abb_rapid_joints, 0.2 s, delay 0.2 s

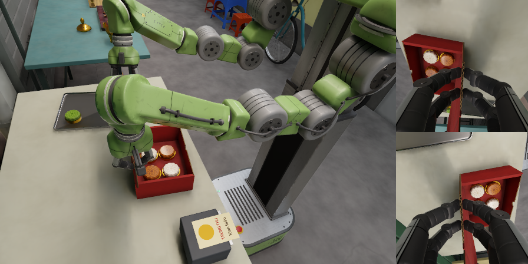R joints 6 15 78 26 135 153 -44, 595 -174 234, 8 30 -95, -96 29 1, 0, tips 19 -7 146, 18 6 146, -18 7 146, -18 -6 146. L joints -1 36 55 25 135 153 -55, 637 113 236, -1 -30 -95, 100 1 -1, 0, tips 18 7 146, 18 -6 146, -18 -7 146, -18 6 145. Torso joints 685. Base. Camera 674 520 722, -33 -64 -69, -92 38 9
T_ROB_R: MoveAbsJ [5.9,15.5,77.7,26.3,134.9,153.5,-44.4], vmax, fine, tool0;
T_ROB_R: g_MoveTo 0.0;
T_ROB_R: Set_thumb [18.5,-6.8,146.2];
T_ROB_R: Set_index [18.4,5.8,146.4];
T_ROB_R: Set_middle [-18.4,7.0,145.8];
T_ROB_R: Set_ring [-18.4,-5.8,145.7];
T_ROB_L: MoveAbsJ [-0.8,36.0,54.7,25.4,134.9,153.4,-54.9], vmax, fine, tool0;
T_ROB_L: g_MoveTo 0.0;
T_ROB_L: Set_thumb [18.4,6.7,146.2];
T_ROB_L: Set_index [18.4,-6.0,145.7];
T_ROB_L: Set_middle [-18.4,-6.9,146.0];
T_ROB_L: Set_ring [-18.4,5.9,145.5];
Set_torso [684.8];
Set_base [0.0,0.0,0.0];

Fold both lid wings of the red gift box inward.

T_ROB_R: MoveAbsJ [4.6,7.1,80.9,35.8,134.5,151.4,-25.2], vmax, fine, tool0;
T_ROB_R: g_MoveTo 0.4;
T_ROB_R: Set_thumb [18.5,14.9,133.7];
T_ROB_R: Set_index [18.4,-24.9,126.2];
T_ROB_R: Set_middle [-18.4,-22.9,127.3];
T_ROB_R: Set_ring [-18.4,21.7,128.2];
T_ROB_L: MoveAbsJ [-1.3,26.2,61.0,34.2,134.8,152.5,-36.6], vmax, fine, tool0;
T_ROB_L: g_MoveTo 0.3;
T_ROB_L: Set_thumb [18.4,-14.3,134.4];
T_ROB_L: Set_index [18.4,21.5,128.3];
T_ROB_L: Set_middle [-18.4,22.7,127.4];
T_ROB_L: Set_ring [-18.4,-21.9,128.2];
Set_base [0.0,-0.1,0.0];
